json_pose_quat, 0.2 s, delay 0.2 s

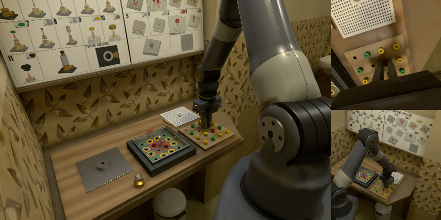R 334 -295 41, -1 0 -100, -44 -90 0, 13. Base. Camera 109 390 492, 46 -75 -47, -87 -50 -5
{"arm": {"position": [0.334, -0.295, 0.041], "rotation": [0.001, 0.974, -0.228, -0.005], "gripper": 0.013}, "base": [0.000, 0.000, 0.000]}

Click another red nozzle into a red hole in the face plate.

{"arm": {"position": [0.341, -0.278, 0.090], "rotation": [0.001, 0.970, -0.241, -0.005], "gripper": 0.000}}
